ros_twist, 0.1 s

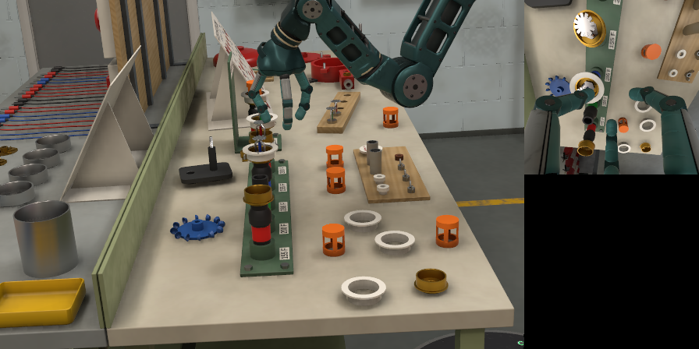R 481 114 203, 0 0 -100, -95 30 0, 60, tips 0 -38 152, 33 19 152, -33 19 153. Base. Camera 346 1665 668, 11 -93 -35, -99 -9 -7

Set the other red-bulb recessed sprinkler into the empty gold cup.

twist: {linear: {x: -0.035, y: -0.237, z: -0.011}, angular: {x: -0.03, y: 0.03, z: -0.44}}
gripper: {position: 0.060}
thumb: {thumb_x: 0.000, thumb_y: 0.000, thumb_z: 0.000}
index: {index_x: 0.000, index_y: 0.000, index_z: 0.000}
middle: {middle_x: 0.000, middle_y: 0.000, middle_z: 0.000}
cmd_vel: {linear: {x: 0.000, y: 0.000}, angular: {z: 0.00}}
